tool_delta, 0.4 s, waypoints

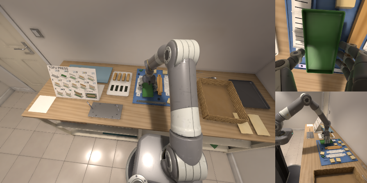R 94 798 605, 0 100 0, 100 0 0, 96, tips 0 -60 176, 30 59 178, 0 59 178, -30 59 178. Base. Head 10 55. Camera 872, 0 82 58, 100 0 0

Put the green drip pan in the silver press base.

R475428482500499449485t500508500i500496500m500496500r500496500 B500500500
